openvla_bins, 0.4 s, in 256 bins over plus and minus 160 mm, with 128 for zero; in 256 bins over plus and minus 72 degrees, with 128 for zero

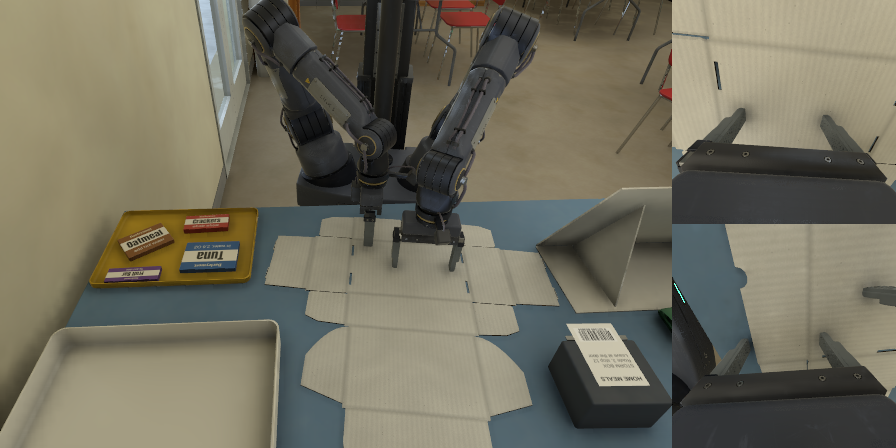R 77 5 1023, -2 79 61, -9 60 -79, 101. L 185 82 930, -1 78 63, -100 -6 6, 109. Base. Camera 665, 1 -77 -63

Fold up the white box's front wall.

127 133 122 128 128 128 232 128 127 129 128 129 129 254 128 128 128
